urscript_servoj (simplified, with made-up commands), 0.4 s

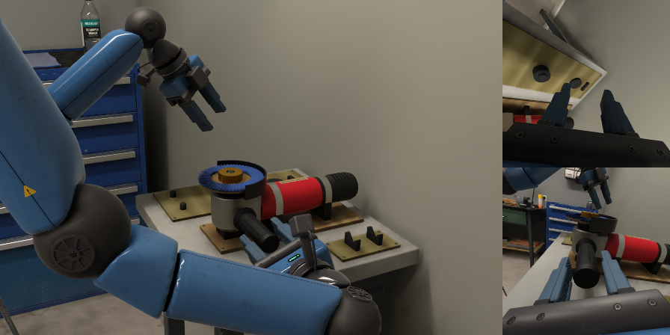R joints 21 18 55 84 -109 51, 493 -149 57, 1 100 0, 94 -1 35, 45. L joints -1 6 123 0 -93 -60, 553 205 149, 58 -1 -82, 72 48 50, 46. Torso joints 741. Base. Camera 157 -781 449, 41 83 -36, 90 -44 2
right: servoj([0.3635, 0.3148, 0.9569, 1.4636, -1.9108, 0.8980])
right: rq_move(133)
left: servoj([-0.0226, 0.1010, 2.1446, 0.0000, -1.6317, -1.0534])
left: rq_move(130)
set_torso([0.741])
set_base([0.000, 0.000, 0.0000])

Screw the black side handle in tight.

right: servoj([0.3611, 0.3160, 0.9528, 1.4606, -1.9071, 0.8950])
